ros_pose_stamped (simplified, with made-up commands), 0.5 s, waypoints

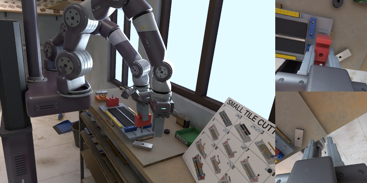R 290 -425 144, 0 0 -100, -39 -92 0, 28. L 344 -243 115, 14 1 -99, 0 -100 -1, 29. Base. Camera -117 -946 497, 49 82 -30, 86 -50 6
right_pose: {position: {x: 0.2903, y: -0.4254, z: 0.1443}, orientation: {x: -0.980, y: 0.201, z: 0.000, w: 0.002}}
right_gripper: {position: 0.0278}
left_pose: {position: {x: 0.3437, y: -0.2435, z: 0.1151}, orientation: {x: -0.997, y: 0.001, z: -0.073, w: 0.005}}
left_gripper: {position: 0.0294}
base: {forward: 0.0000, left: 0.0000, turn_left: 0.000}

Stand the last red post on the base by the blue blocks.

right_pose: {position: {x: 0.2907, y: -0.4250, z: 0.1442}, orientation: {x: -0.981, y: 0.196, z: 0.002, w: 0.002}}
left_pose: {position: {x: 0.3436, y: -0.2434, z: 0.0793}, orientation: {x: -0.998, y: 0.001, z: -0.070, w: -0.002}}
left_gripper: {position: 0.0192}
base: {forward: 0.0000, left: -0.0001, turn_left: 0.000}
